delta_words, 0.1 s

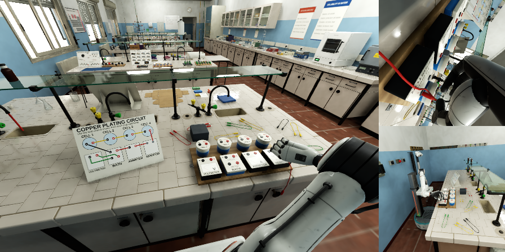R 536 582 599, 16 33 93, -99 3 16, 7, tips 24 46 155, 25 87 157, 9 62 105, -14 57 94, -30 55 84. Base. Camera 1599, 0 59 81, 100 0 0

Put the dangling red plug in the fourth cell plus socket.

R left 6 up 25 near 45 ccw 1t500500500i500499500m500500500r500500500l500500500 B500500500
